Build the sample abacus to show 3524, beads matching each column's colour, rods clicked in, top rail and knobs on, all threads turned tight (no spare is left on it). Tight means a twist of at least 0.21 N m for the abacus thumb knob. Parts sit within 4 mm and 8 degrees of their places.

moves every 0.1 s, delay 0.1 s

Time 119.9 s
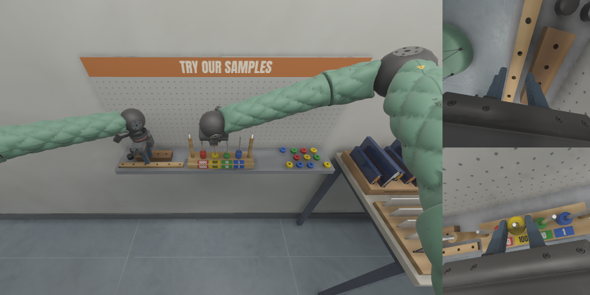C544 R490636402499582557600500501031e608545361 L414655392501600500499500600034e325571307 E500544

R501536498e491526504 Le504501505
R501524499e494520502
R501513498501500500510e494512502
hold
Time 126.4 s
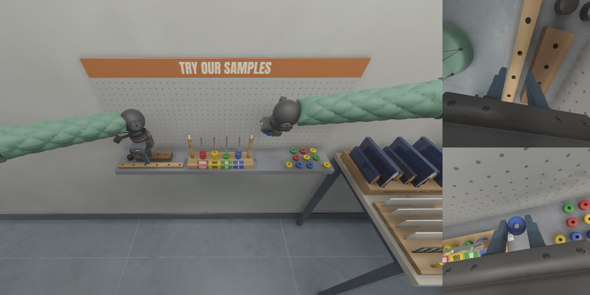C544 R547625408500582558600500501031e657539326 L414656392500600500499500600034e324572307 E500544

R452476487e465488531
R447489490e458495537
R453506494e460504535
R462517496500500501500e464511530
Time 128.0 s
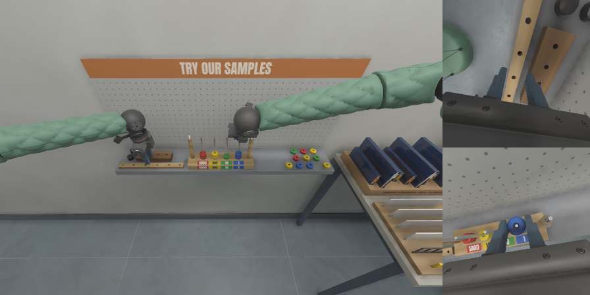C544 R517631403499582557600500501031e633540347 L414656392501600500499500600034e324571307 E500544

R501540499e490527508
R501536499e490526507
R501526499e493520505
R501515499500500500510
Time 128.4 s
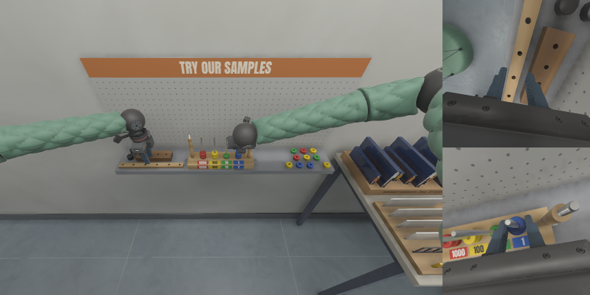C544 R517646403500582557600500501031e631549350 L414656392501600500499500600034e324571307 E500544

R501507498
hold
hold
R501497498
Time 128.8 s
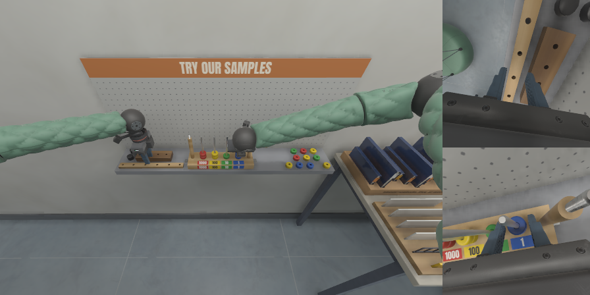C544 R517651403500582557600500501041e630552350 L414656392501600500499500600034e324571307 E500544

R501494491
R501490483
R505485475e506495496
R512483471e514492491
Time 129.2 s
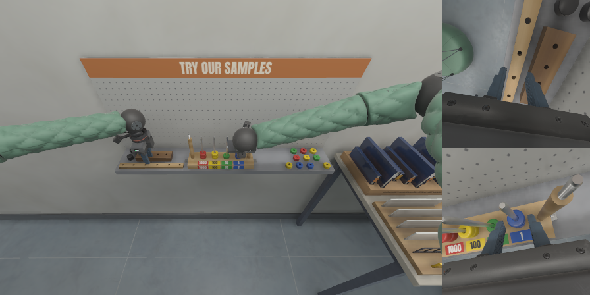C544 R517649399500582557600500501041e631552349 L414656392501600500499500600034e324571307 E500544

R529488479e525495482
R545496490e535498473
R555499499e542497466
R559504501e541500463
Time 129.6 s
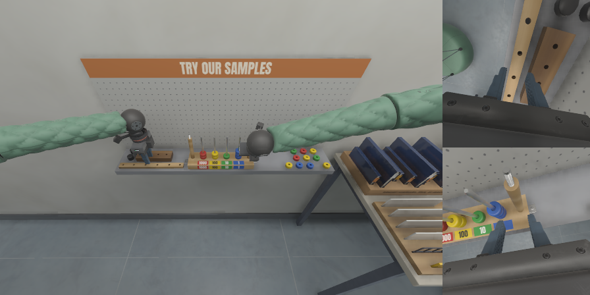C544 R531644392500582557600500501041e643549341 L414656392501600500499500600034e325571307 E500544

R559509502e539503462
R557514502e535506463
R556517503e530507465
R554518504e530516463
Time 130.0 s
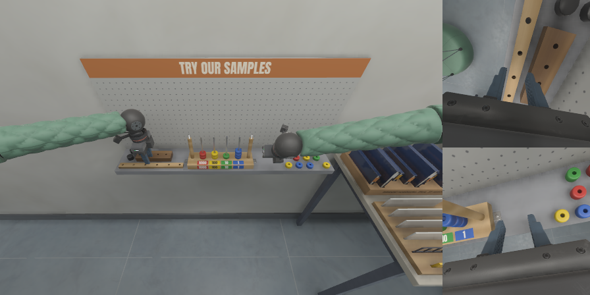C544 R555649393499582557600500501041e660549324 L414656392501600500499500600034e324571307 E500544

R549518503e526521464 Le504501506
R545517502e521515470
R531511502
R518506501
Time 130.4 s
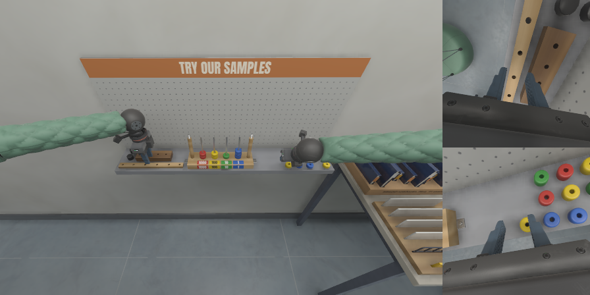C544 R572656395499582557600500501041e672555308 L414656392500600500499500600034e324571307 E500544

R508502500
hold
hold
R500499499
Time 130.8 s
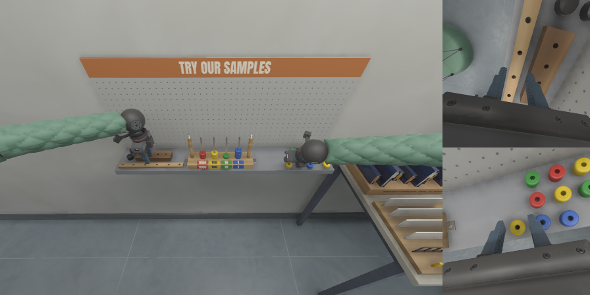C544 R577658395499582557600500501041e674555305 L414656393500600500499500600034e324571307 E500544

R500500499
R500508499
R500516499
R500519498
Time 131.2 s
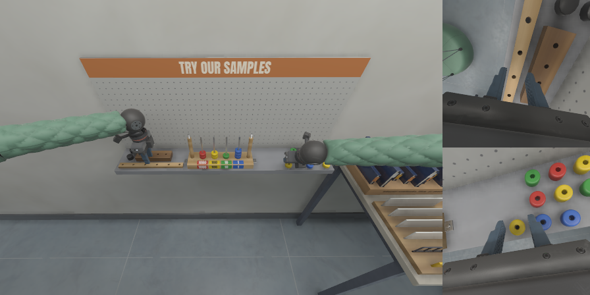C544 R578660395500582557600500501041e674556305 L414655393500600500499500600034e324571307 E500544

R499515499e494507510
R499508499e494504509
Re495501507 Le504503505
hold
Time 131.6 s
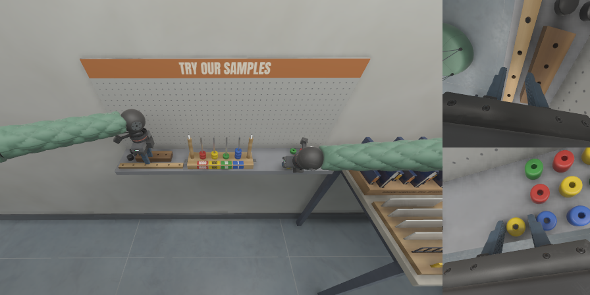C544 R577667395500582557600500501041e673560307 L414656392500600500499500600034e324571307 E500544

R500498499501500500485
R501498499
hold
R500499499
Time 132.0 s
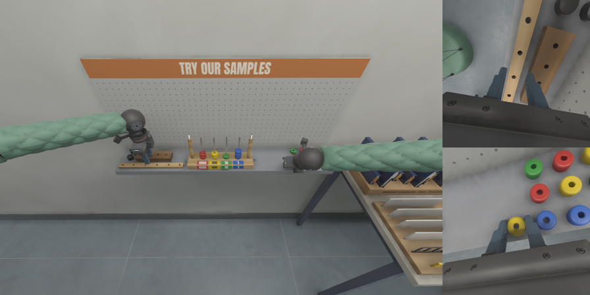C544 R578666395500582558600500501031e673560307 L414656393500600500499500600034e324572307 E500544

R500497499
R500490499500500500492
R498480499
R491467501e497486506
R482458503e493480514
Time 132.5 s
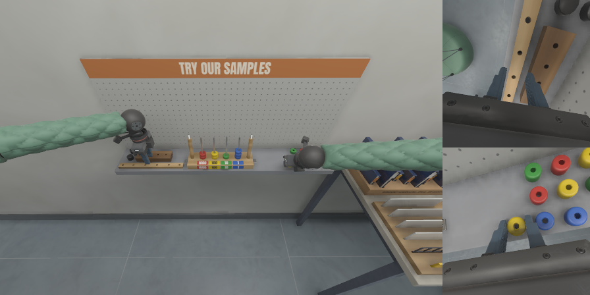C544 R577664395499582558600500501031e674559305 L414656392500600500499500600034e324572307 E500544

R470456505
R462458506
R458459507e476482534
R459460508
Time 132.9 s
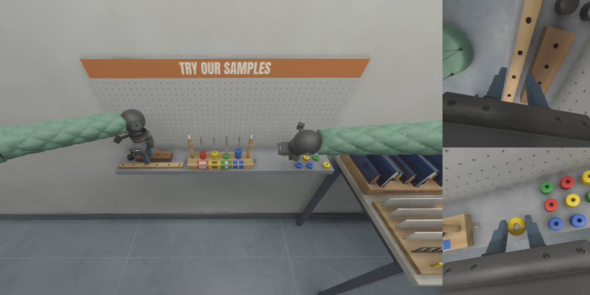C544 R566646397499582558600500501031e670551312 L414656393500600500499500600034e324572307 E500544

R459460507
R458460506e471482533
R456461506e467479535
R454466506e463482536
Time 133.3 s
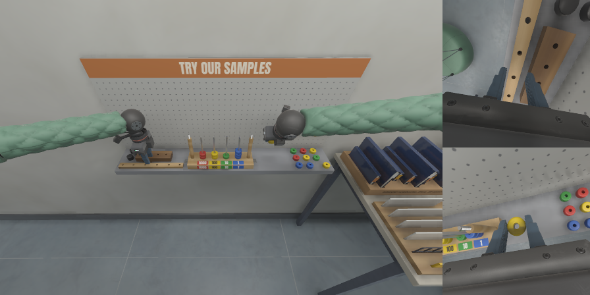C544 R549629400500582558600500501031e660543324 L414656392500600500499500600034e324571307 E500544

R449478505e459489539
R446491503e453497541
R443499501e448501542
R443504499e446505540
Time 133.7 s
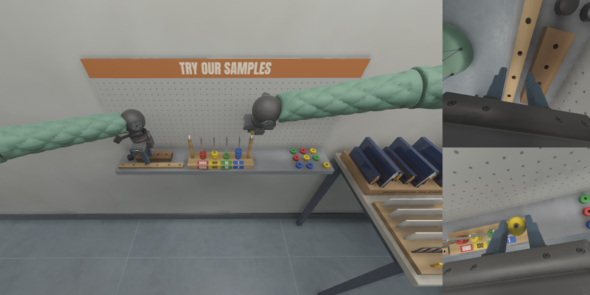C544 R528620403500582558600500501031e644537339 L414656392500600500499500600034e324572307 E500544

R444506499e448507536
R445506498e447509533
R449506497e449509529
R457504498
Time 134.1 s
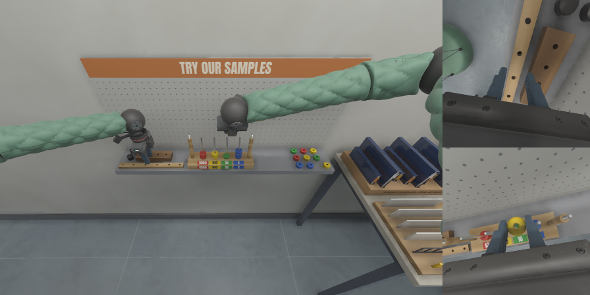C544 R504623403500582557600500500031e623538353 L414656392501600500499500600034e325571307 E500544

R470503498
R482502498
R493500499
R498499499
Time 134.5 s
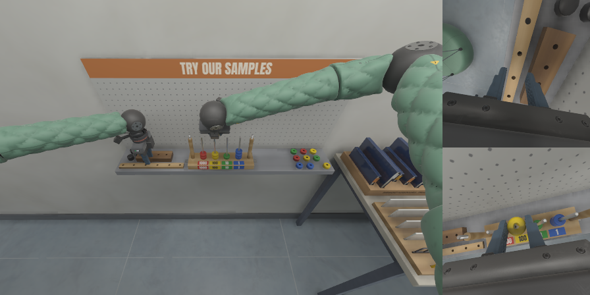C544 R490625402500582558600500500031e611541360 L415657392501600500499500600034e325572307 E500544

hold
hold
hold
hold
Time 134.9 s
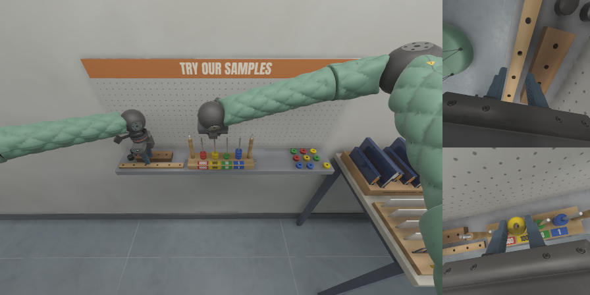C544 R489625402500582558600500501031e609541360 L414656392501600500499500600034e325572307 E500544

R502498499
hold
hold
hold
hold
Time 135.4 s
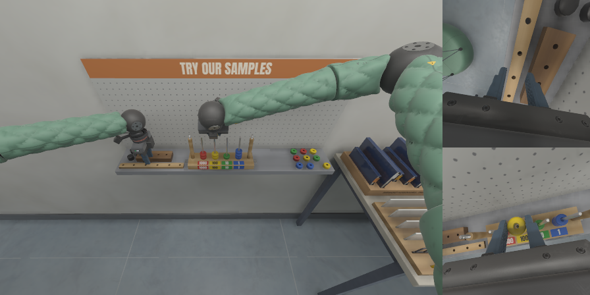C544 R490625402500582558600500501031e610541360 L414656392501600500499500600034e325572307 E500544

R501500499
R502502500
R502505500
R501508499
R501513498e494509503
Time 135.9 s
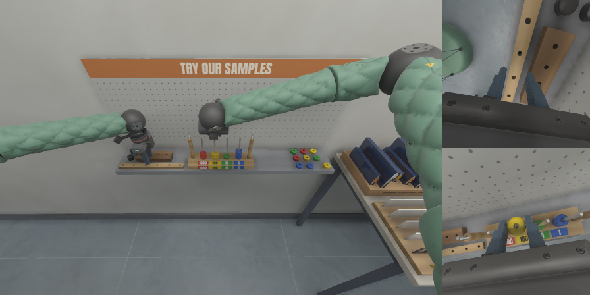C544 R490627403500582558600500501031e610542360 L414656392501600500499500600034e325572307 E500544

R501518498e492510504
R501529499 Le504504505
R501537499
R502540499
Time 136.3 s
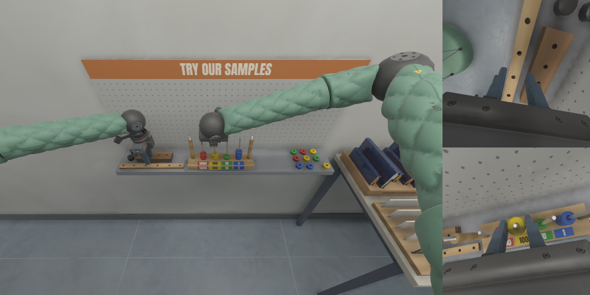C544 R490637403500582558600500501031e608546361 L414656392501600500499500600034e325571307 E500544

R501530499500499500500e492522503
R501523498e492514503
R501514499500500500510
hold
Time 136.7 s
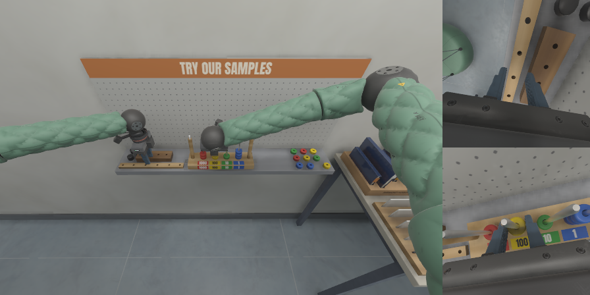C544 R490649403499582558600500501031e606555362 L414656392501600500499500600034e325571307 E500544

R501500499
hold
R501498497
R501495492
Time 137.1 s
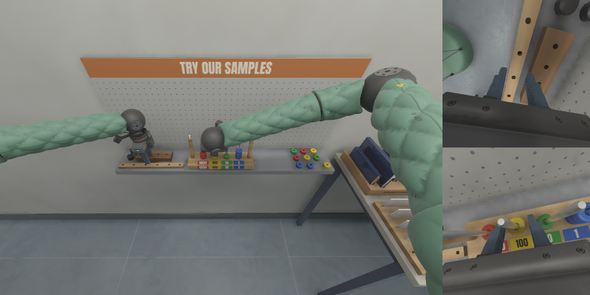C544 R490650403499582557600500501041e606556362 L414656392501600500499500600034e325572307 E500544

R501491484
R503486476
R508483472e507492498
R524487478e521493492
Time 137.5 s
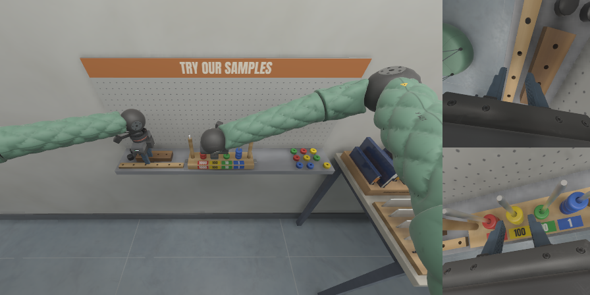C544 R490647397499582557600500501041e608555361 L414656392501600500499500600034e325572307 E500544

R540493489e533494485
R551498496e543497479
R555498499e546496475
R556499499e546498472
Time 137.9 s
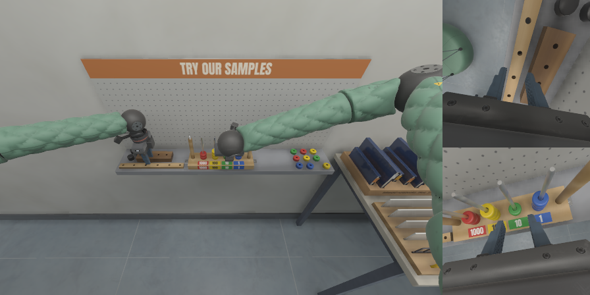C544 R507645391499582557600500501041e622552355 L414656392501600500499500600034e325572307 E500544

R558499500e548498468
R556498500e545495467
R557500500e543497465
R555501503e539500465
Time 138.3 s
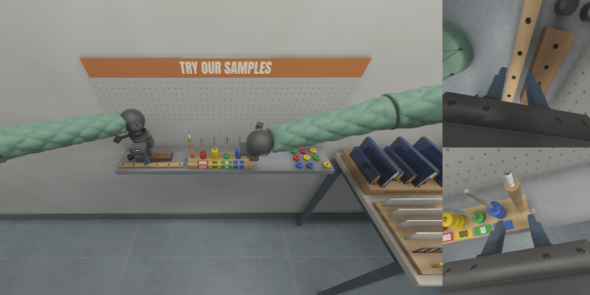C544 R530644392499582557600500501041e642549341 L414656392501600500499500600034e324572307 E500544

R556506506e536501465
R554509509e531504467
R554511512e527504469
R552512514e523504472
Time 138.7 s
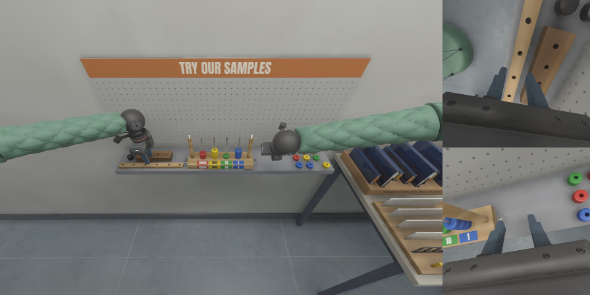C544 R553647395499582557600500501041e659549325 L414656392501600500499500600034e324572307 E500544

R552513515e520504474
R551514515e519512474
R550513515e519517474
R547512513e514512478
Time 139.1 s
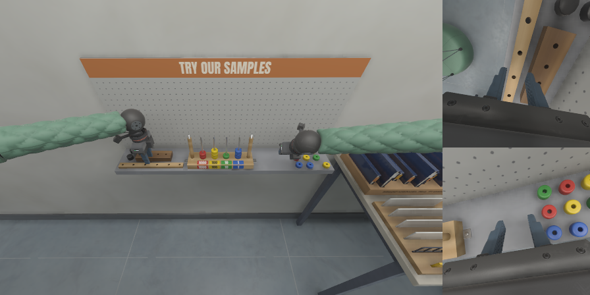C544 R575653402499582557600500501041e670551312 L414656392501600500499500600034e324572307 E500544

R539510511
R527506508
R517504504
R507500501
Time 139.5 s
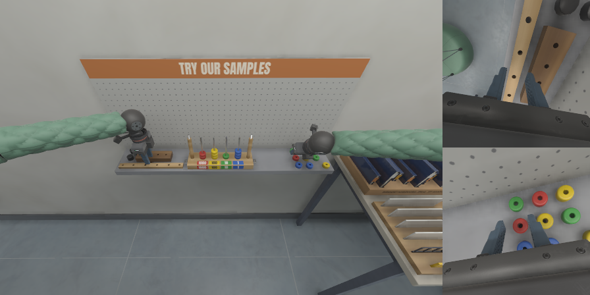C544 R589658407499582557600500501041e675554303 L414656393500600500499500600034e324572307 E500544

hold
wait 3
R499498499
R498498499
hold
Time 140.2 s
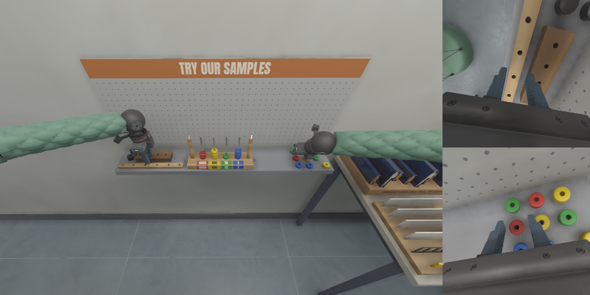C544 R590658407499582557600500501041e676555302 L414656392500600500499500600034e324572307 E500544

R499499499
hold
hold
R500507499
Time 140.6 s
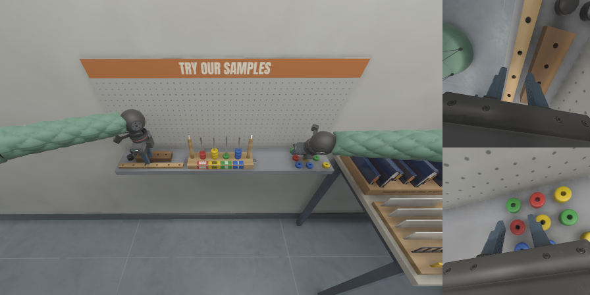C544 R590658407499582557600500501041e676555302 L414656392500600500499500600034e324572307 E500544

R499516499
R499519499e492509513
R500516498e493505512
R500509498
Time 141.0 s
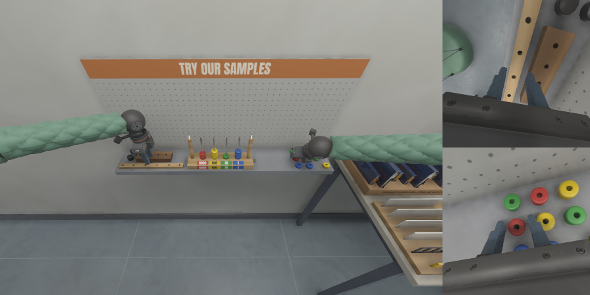C544 R590665407499582557600500501041e675558304 L414657393500600500499500600034e324572307 E500544

hold
hold
R500499499500500500485
hold
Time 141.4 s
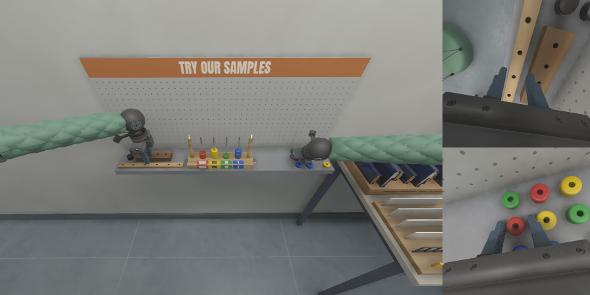C544 R590666407499582557600500501041e674557305 L414655392500600500499500600034e324572307 E500544

hold
hold
R500497499
R500490499500500500493
R498481499
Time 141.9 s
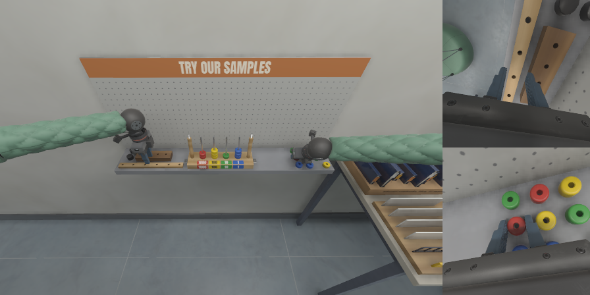C544 R590665407500582557600500501031e674557304 L414655392500600500499500600034e324572307 E500544

R490469498
R480460497e496487509
R468459498e488485519
R458463497e482487528
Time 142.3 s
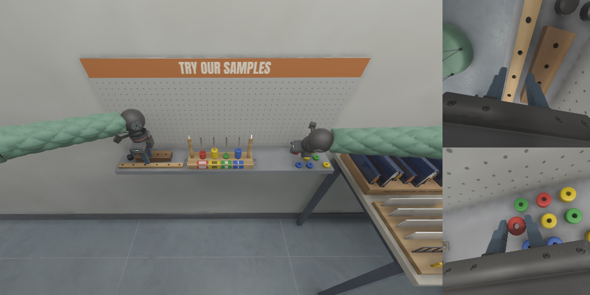C544 R584653407499582557600500501031e675554303 L414656392500600500499500600034e324572307 E500544

R452466497e478488533
R452465497e477487533
R453465496e475487533
R454466495e475486532
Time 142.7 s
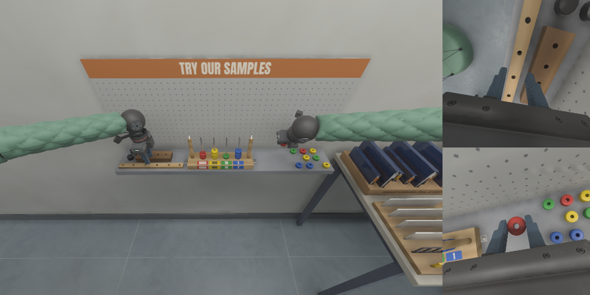C544 R567640406500582557600500501031e669548313 L414656392500600500499500600034e324572307 E500544

R454466496e472485533
R453466496e471485533
R452470496e468487534
R450475497e461488537
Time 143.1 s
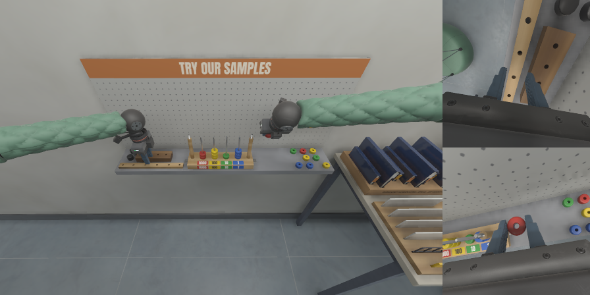C544 R545625404500582557600500501031e659541325 L414656392500600500499500600034e324572307 E500544

R447486498e458493539
R445496497e454499540
R443500498e450502540
R443503498e448505538
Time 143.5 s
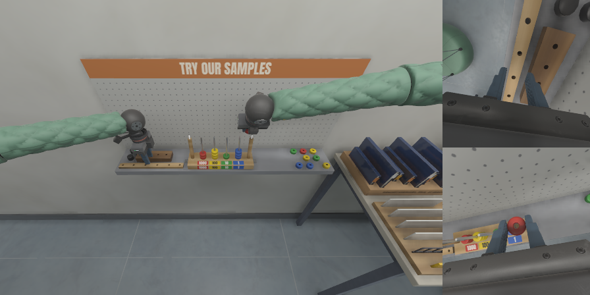C544 R526620403500582557600500501031e642537340 L414656392501600500499500600034e324572307 E500544

R445504498e446507535
R444504498e447507532
R445504498e446510529
R445505498e443511527
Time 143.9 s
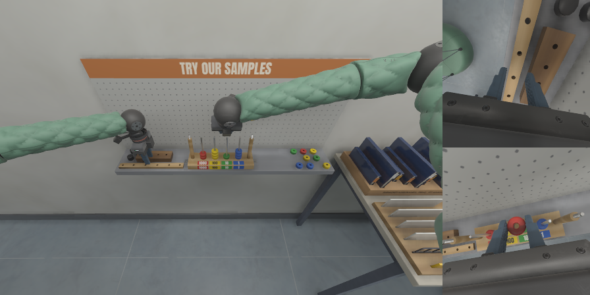C544 R499622403500582557600500501031e621538354 L414656392501600500499500600034e325572307 E500544

R450503498e448509522
R458502498e455509517
R470502498e468507511
R482500499e479506507
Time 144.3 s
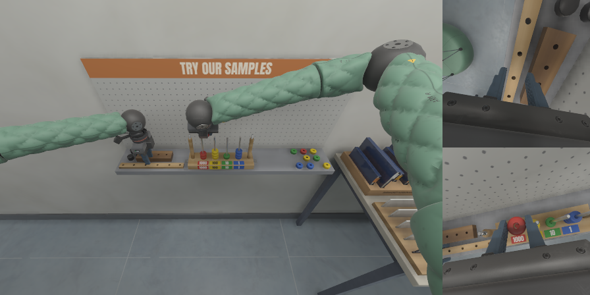C544 R479625402500582557600500501031e601541363 L415657392501600500499500600034e325572307 E500544

R493500499
hold
hold
hold
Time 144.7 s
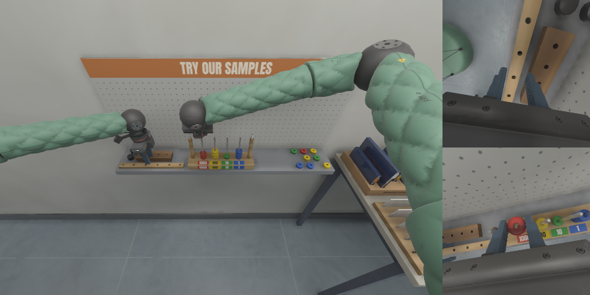C544 R475625402500582557600500501031e596541365 L415656392500600500499500600034e325572307 E500544

hold
hold
R502498499
R503498499
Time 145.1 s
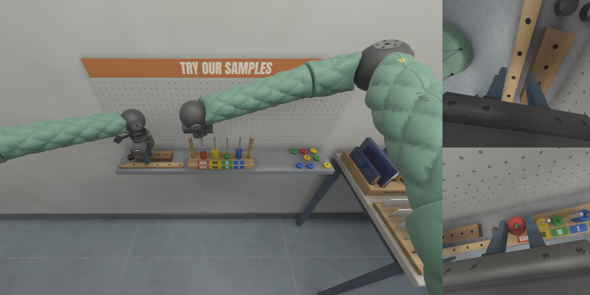C544 R475625402500582557600500501031e596541365 L415656392501600500499500600034e325572307 E500544

hold
hold
hold
R501503498
R501508498
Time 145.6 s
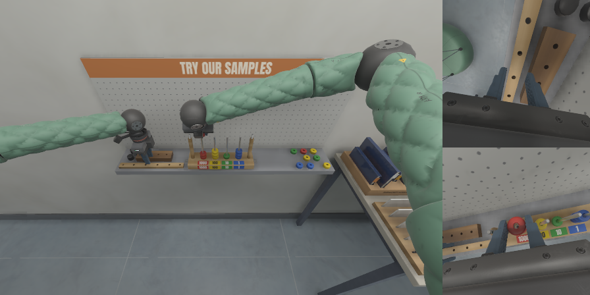C544 R476625403500582557600500501031e596541365 L415656392501600500499500600034e325572307 E500544

R501513498
R501517499
R501528499e493520503
R501537499501500500500e489524504
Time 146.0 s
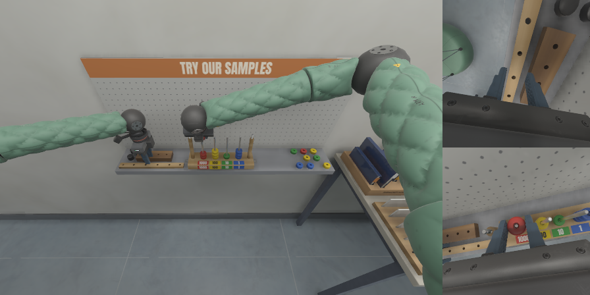C544 R476630402500582557600500501031e596545365 L415656392501600500499500600034e325572307 E500544

R500539499e490527504
R500533499e491525503 Le504501505
R502527498e495523501
R502514499500500500510e496514501 Le504503505
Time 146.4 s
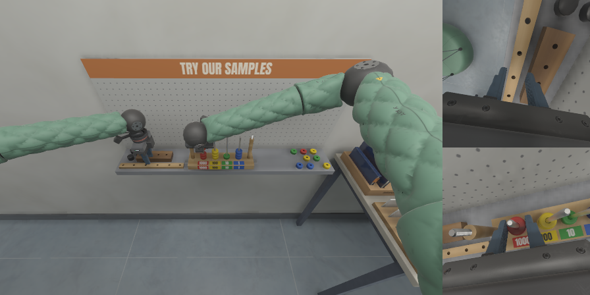C544 R476646402500582557600500501031e593554366 L415656392501600500499500600034e325572307 E500544

R501506499e497507501
hold
hold
R501498497
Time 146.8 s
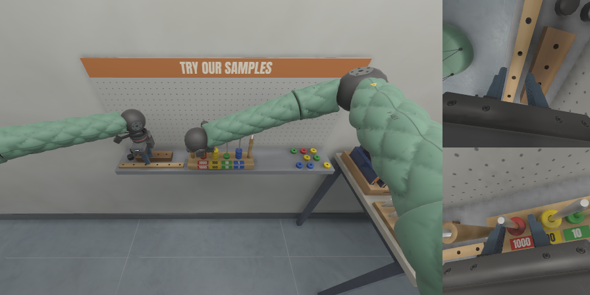C544 R476651403500582557600500501041e593557366 L415656392501600500499500600034e325572307 E500544

R501495491
R501491484
R503486476
R509483472e507492499
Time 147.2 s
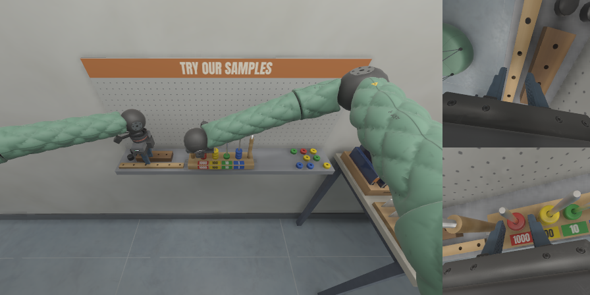C544 R476649399500582557600500501041e593556366 L415656392501600500499500600034e325572307 E500544

R524487478e520491495
R540493489e535495489
R551497497e546498484
R556500499e548497481
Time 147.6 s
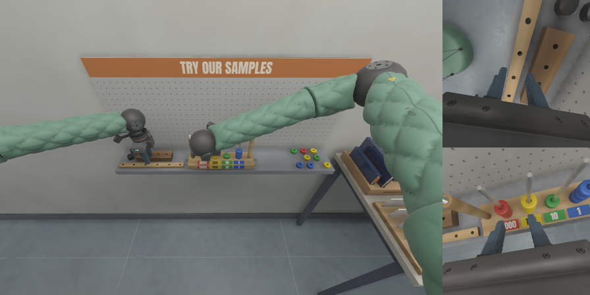C544 R485644391500582558600500501041e603552363 L415656392501600500499500600034e326572307 E500544

R557499499e548496478
R556498499e549497475
R556500499500500500500e549499472
R557498500e549496469
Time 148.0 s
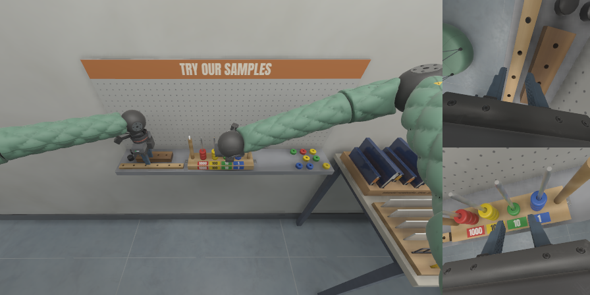C544 R508645391500582557600500501041e624551354 L414657392500600500499500600034e324572307 E500544

R556498499e546494468
R557499500e544495466
R557501500e542499464
R556505500e540502463
